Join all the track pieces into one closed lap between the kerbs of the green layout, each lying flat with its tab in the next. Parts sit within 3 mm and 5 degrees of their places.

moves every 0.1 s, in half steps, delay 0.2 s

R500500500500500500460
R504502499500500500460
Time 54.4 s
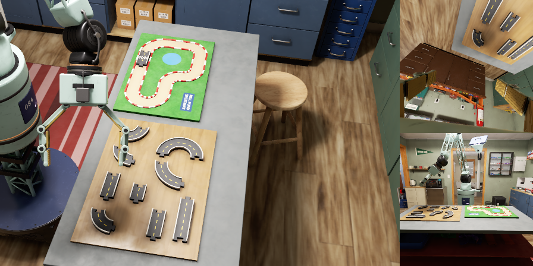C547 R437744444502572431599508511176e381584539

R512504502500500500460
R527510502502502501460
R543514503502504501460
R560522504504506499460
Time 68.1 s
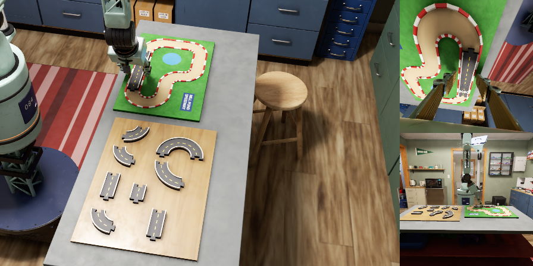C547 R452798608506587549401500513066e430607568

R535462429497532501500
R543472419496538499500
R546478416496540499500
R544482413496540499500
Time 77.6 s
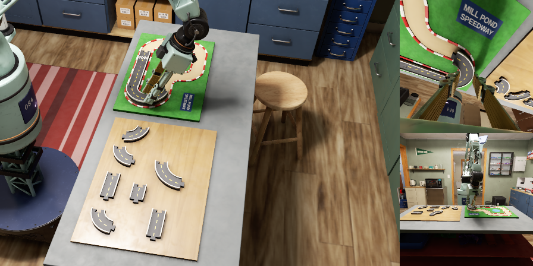C547 R468796573454588491518500402044e445621580

R500504506
R501506503
R500508500
R500510500
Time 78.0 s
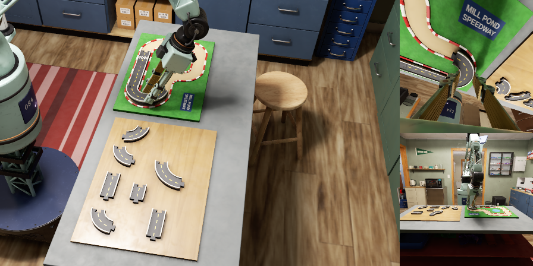C547 R468797574454588491519499402044e445622581

R500510500
R500510500500498500500
R500508500
R500506500500500500522
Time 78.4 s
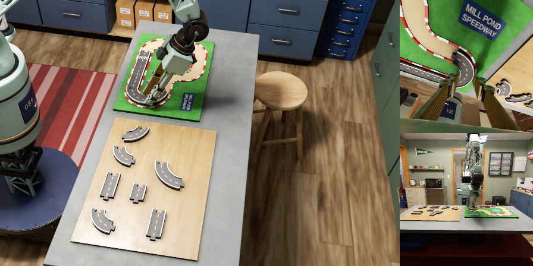C547 R468799574454588491519500402044e446623581

hold
hold
R500502500
hold
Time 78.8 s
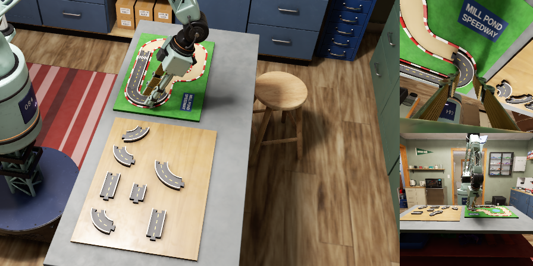C547 R468800574453588491519500402047e447624581

hold
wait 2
R500492500
R501480498
R499464489501496498500
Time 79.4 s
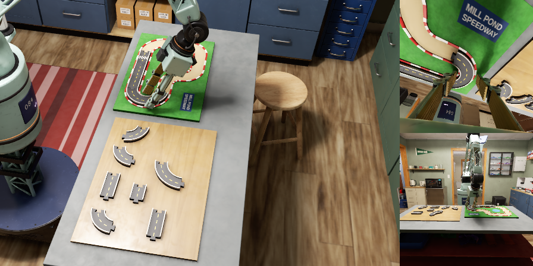C547 R468800574454588491519500402066e447624581

R500456475499490497500
R500456448499480497500
R501462425497472497500
R499470405497466495500
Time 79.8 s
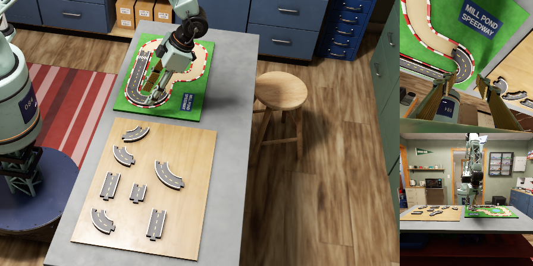C547 R468794572455589489523499403066e443619580

R498474403496464494500
R501480398495462496500
R501484398495462496500
R500488395494460498500
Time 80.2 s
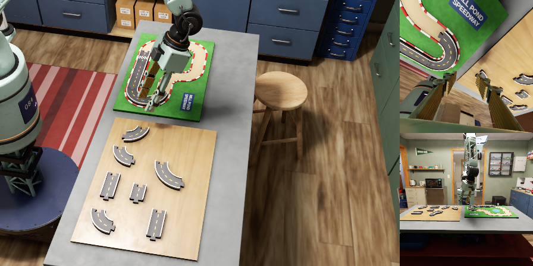C547 R467787554462590480544498410066e435612574

R500490395492460498500
R501494393492462499500
R501494393494462500500
R501496393493462502500
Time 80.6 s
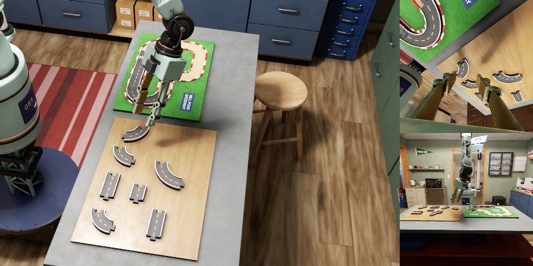C547 R468784532471591469567496425066e430608565

R501498393493462502500
R501502391495462503500
R499504391495462503500
R499508392495464503500
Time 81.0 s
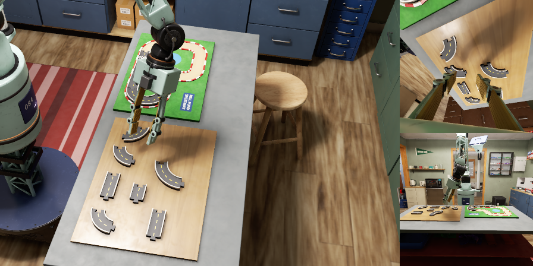C547 R468783509479590461584496446066e426606556

R500514395494464504500
R501520398494466504500
R501526406495468503500
R500534429496476501500
